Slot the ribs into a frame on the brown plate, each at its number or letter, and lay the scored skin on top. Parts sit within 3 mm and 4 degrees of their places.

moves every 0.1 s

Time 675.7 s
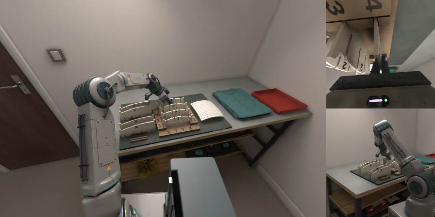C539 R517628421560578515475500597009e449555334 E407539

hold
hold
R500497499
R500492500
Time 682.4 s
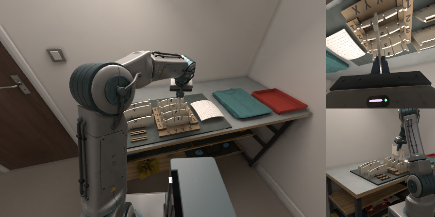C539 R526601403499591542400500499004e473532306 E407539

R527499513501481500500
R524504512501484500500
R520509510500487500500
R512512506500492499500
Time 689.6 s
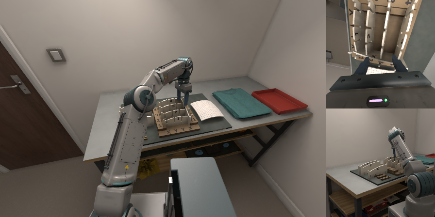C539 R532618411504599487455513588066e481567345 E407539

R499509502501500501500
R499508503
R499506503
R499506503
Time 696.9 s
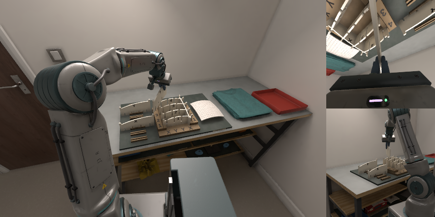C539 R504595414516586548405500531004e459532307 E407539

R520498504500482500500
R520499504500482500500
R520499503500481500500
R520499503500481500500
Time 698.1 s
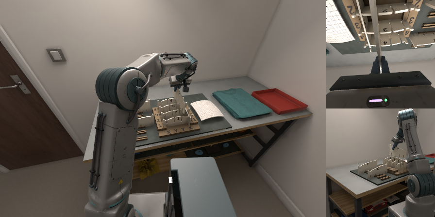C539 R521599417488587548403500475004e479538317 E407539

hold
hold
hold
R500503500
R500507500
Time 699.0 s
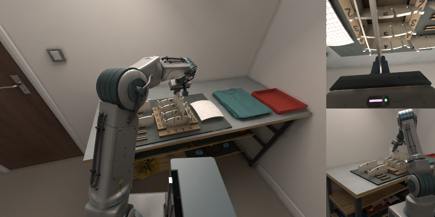C539 R521606417488586549403500475004e479539318 E407539

R500524500
R500528500500501500500
R500526500501500500500
R500522500501500500500
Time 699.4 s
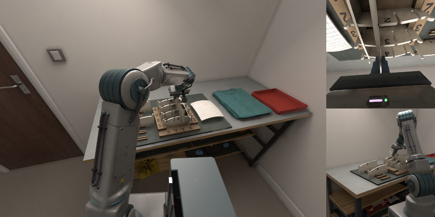C539 R521615417488586549403500475004e480540319 E407539

R500518500
R500516500501500500500
R500514500
R500514499
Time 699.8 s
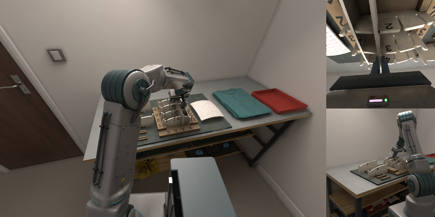C539 R521620417488586550403501475004e480541320 E407539

R500514500
R500514501
R500511501
R499511502499500500500
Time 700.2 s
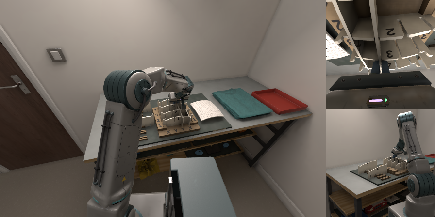C539 R521625417488586550403501476004e481542321 E407539

R499510503
R499510503499500500500
R499511503498500500500
hold
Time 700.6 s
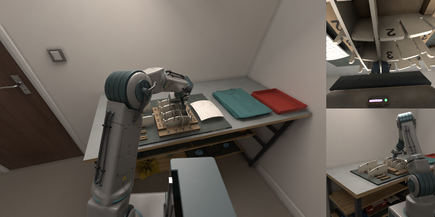C539 R522626418488586549403500475004e481542323 E407539

R499508502
R499506502
R499503501
R500501500
hold
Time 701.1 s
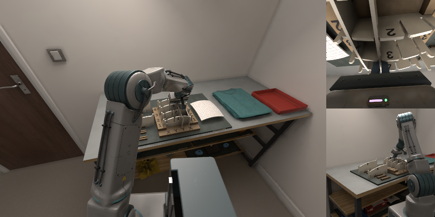C539 R521626417488587549403500476004e481542322 E407539

hold
R500501500500500500518
hold
hold
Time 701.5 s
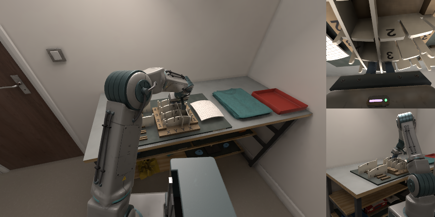C539 R521626417488586549403500476022e481542322 E407539

hold
R500496499
R500491498
R499482498500501500500
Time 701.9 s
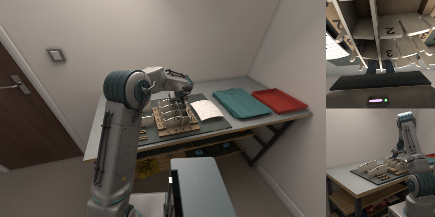C539 R521623417488587549403500476022e481542321 E407539

R497471499500503500500
R491464500500508500500
R485464501500514500500
R479472502500518500500
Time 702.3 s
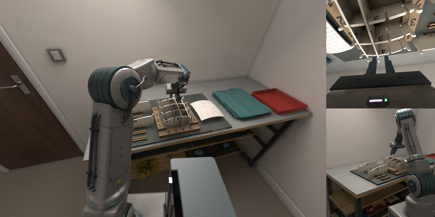C539 R517610417495586550401500490022e475538317 E407539

R478481503500519500500
R478488502500519500500
R479493501500519500500
R479495501500519500500
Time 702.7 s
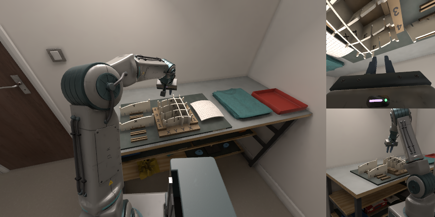C539 R508605418508586550401500517022e465535312 E407539

R478497502500519500500
R478498502500519499500
R478498501500519500500
R478497500500519500500
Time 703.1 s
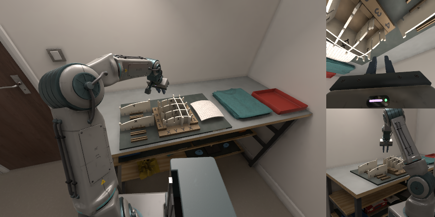C539 R499604418522586546409500542022e453536312 E407539

R478498500500520500500
R478498501500520500500
R478498501500519500500
R479497501500519500500e468516509
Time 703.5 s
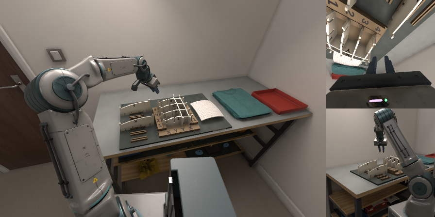C539 R490603418533586538424500565022e441540313 E407539

R478497500500519500500
R477498500500519500500
R477500500500519500500
R477502500500519499500
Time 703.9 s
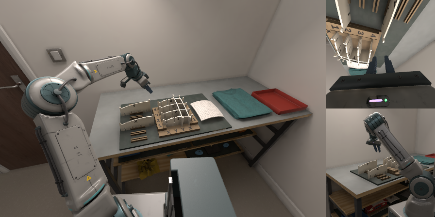C539 R481602418542586528445500583022e429548317 E407539

R477506500500519499500
R477512499500519500500
R478521499500519500500
R481532500500515500500
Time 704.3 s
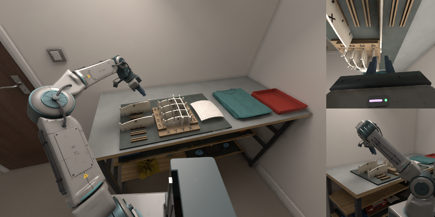C539 R471609418549586516469500595022e421557322 E407539

R488541500500510500500
R495543499500505501500
R498540500
R499532500500500500500
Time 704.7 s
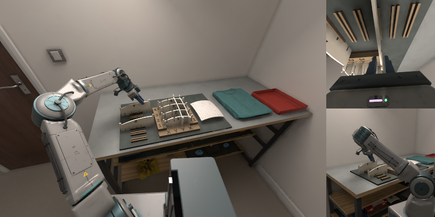C539 R469624418550586513475500597022e416565326 E407539

R500523500
R500513500
hold
hold
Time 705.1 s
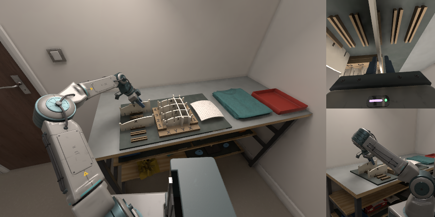C539 R469630418550586513475500597022e415567327 E407539

hold
hold
R500500500500500500478
hold
hold
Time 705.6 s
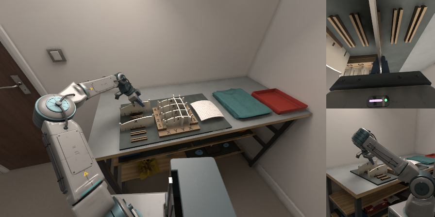C539 R469630418550586513475500597004e415567327 E407539

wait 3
R500499499
R500494499
R500487500
R500476500
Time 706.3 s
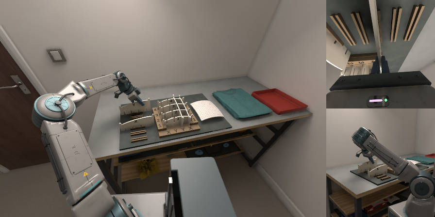C539 R469627418550586513475500597004e416566326 E407539

R501466500500499500500
R505456500500495500500e509484492
R510452500500491500500
R514459499500486500500
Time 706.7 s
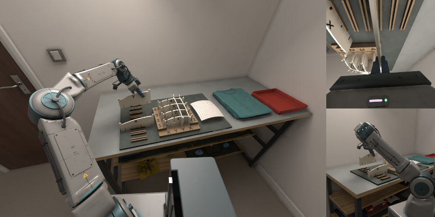C539 R472609418548586517467500594004e419559323 E407539

R517470499500483500500
R518481499500481500500
R518487500500481500500
R518492499500481500500
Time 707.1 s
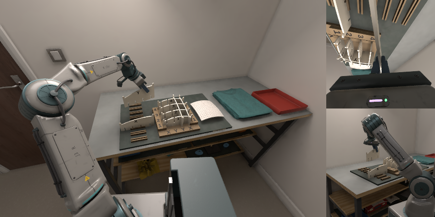C539 R479601418542586529443500582004e427549317 E407539

R518494499500481500500
R518495499500481500500
R518495499500481500500
R518496499500481500500
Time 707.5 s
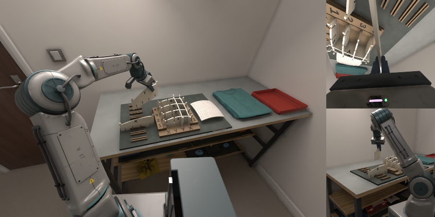C539 R486599417533586539423501564004e437541312 E407539

R518496499500481500500
R518497498500481500500
R517496498500481501500
R517496498500481501500
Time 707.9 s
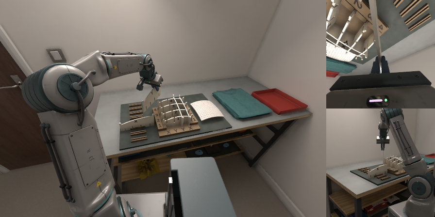C539 R493598417522586546410500544004e448535308 E407539

R517495498500481500500
R517496498500481500500
R517496498500480500500
R517496498501480500500
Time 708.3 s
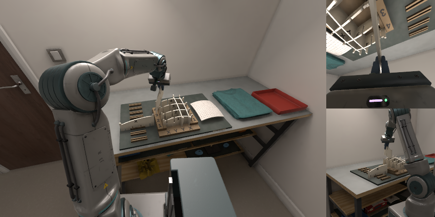C539 R501597416507586550401500514004e459533307 E407539

R517496497501481500500
R517495497500481500500
R517497497500481500500
R515502497500483500500
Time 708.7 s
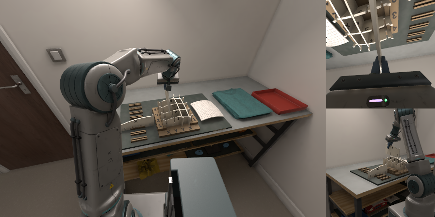C539 R508595415494586551401500487004e468533308 E407539

R512506497500486500500
R508510498500491500500
R504512500500495500500
R501508500
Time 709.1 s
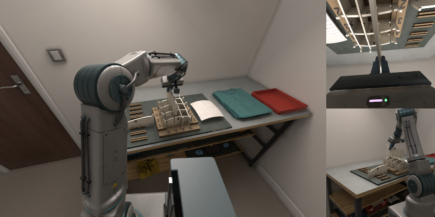C539 R511599414488586550403500476004e472534311 E407539

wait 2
R500500499
hold
R500503500
R500506500
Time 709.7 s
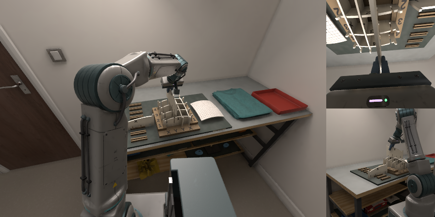C539 R511600414488586550403500476004e472534311 E407539

R500510500
R500512500
R500516500
R500520500
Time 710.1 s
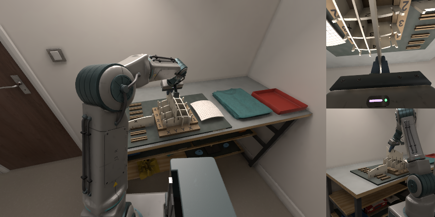C539 R510605414488586550403500476004e472535312 E407539

R500524500
R500528499500500500500
R500526499
R500522499501500500500
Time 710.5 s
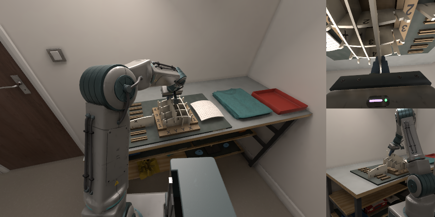C539 R511614414488585550403500476004e473536314 E407539

R500519499
R500516500
R500515500
R500514501
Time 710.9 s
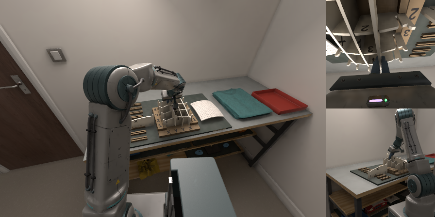C539 R511620414488586550403501476004e474537316 E407539

R500516500
R500518499
R500513499
R500514500
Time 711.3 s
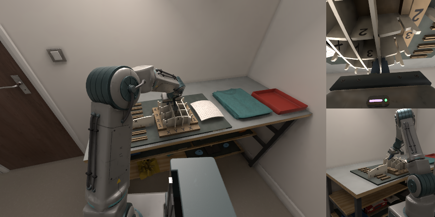C539 R511624415488585552403501476004e475538317 E407539

R500514501497500500500
R499513502
R499514502496500499500
hold
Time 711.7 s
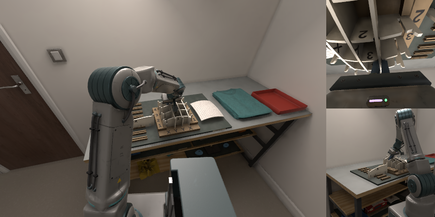C539 R511625415487585552403500476004e475538318 E407539

R499512501
R500510500
R500507500
R500505499
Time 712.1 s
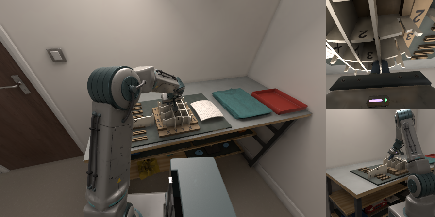C539 R511625415488585551403501476004e475538318 E407539

hold
R500505499498500500500
hold
hold
R500505499498500500518
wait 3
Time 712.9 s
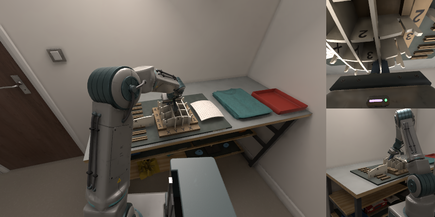C539 R511625415487585551403500476004e475538317 E407539

hold
hold
R500498500
R500494499
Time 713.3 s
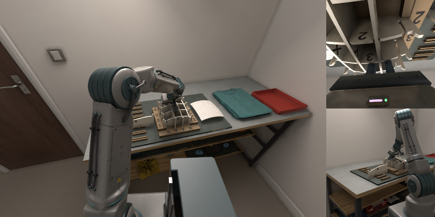C539 R511626414488586549403500476022e474539318 E407539

R501488499501501500500
R501479498501503500500
R501472498499506500500
R501476499497511501500
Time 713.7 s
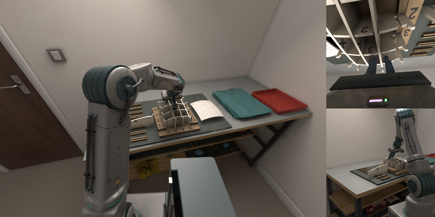C539 R511620414489586550402500478022e473536315 E407539

R503485499495515502500
R504494498494517502500
R503497498494518502500
R502499498494518502500
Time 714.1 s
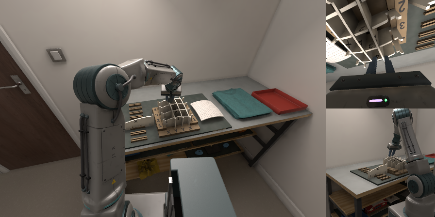C539 R512614413498589545400497503022e468537315 E407539

R503499498494518501500
R503499497494518501500
R502499497494518502500
R502499497494517502500
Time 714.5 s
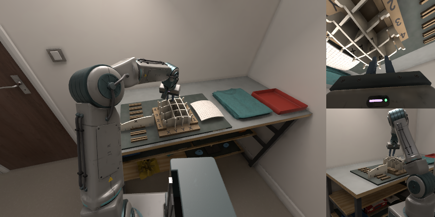C539 R513613412507593537404496529022e463539318 E407539

R503499498494517502500
R502499497494518502500
R502499497494518502500
R502499497494518502500e490512514
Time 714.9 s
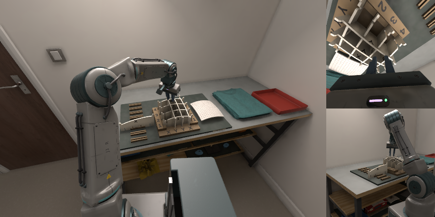C539 R514613411512596526415497552022e459542323 E407539

R502498497494517501500
R501498498494517501500
R502498497494518502500
R502499497494518502500
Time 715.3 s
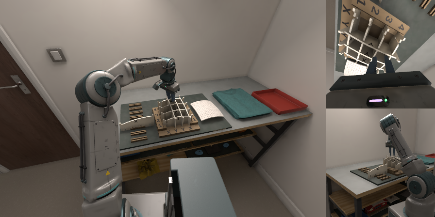C539 R515612410515598514430500572022e457547329 E407539

R502498497495518502500
R501498497495517502500
R501498496494517502500
R501499497494517502500
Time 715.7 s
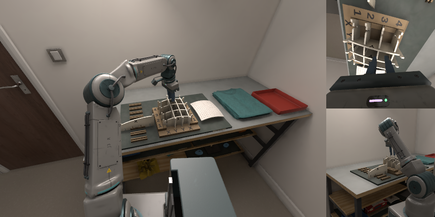C539 R515611409515599503450505587022e457552334 E407539

R501499497494518502500
R501498497494518502500
R500497497494518502500
R500498497494517502500
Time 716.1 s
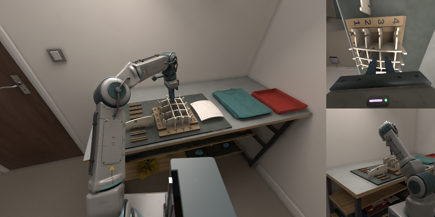C539 R516611408512599492471511595022e461558339 E407539

R500499497494517502500
R501503497495515502500
R500508498496513501500
R500511499498508501500
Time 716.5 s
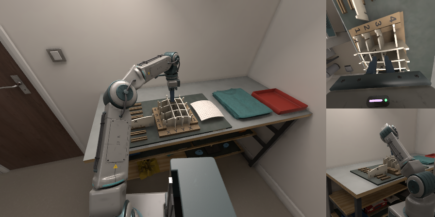C539 R516611406506598482495518598022e465562343 E407539

R499512499499504501500
R500508499
hold
hold
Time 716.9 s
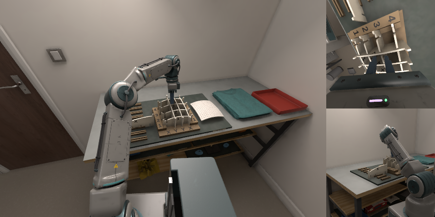C539 R516615406505598481498519598022e465564344 E407539

hold
R500499500500500500540
R500499500500500500540
R500500500500500500530
hold
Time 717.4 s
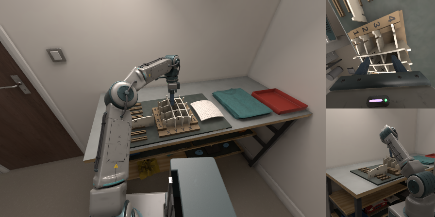C539 R516615406505598481498519598064e465564344 E407539

R500502500
R500506500500500499500
R500510500
R500511500
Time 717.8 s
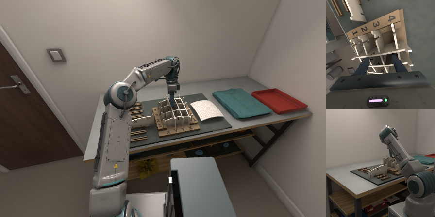C539 R516617406505598481499519598066e464564344 E407539

R500510500
R500509500
R500508500
R500508500
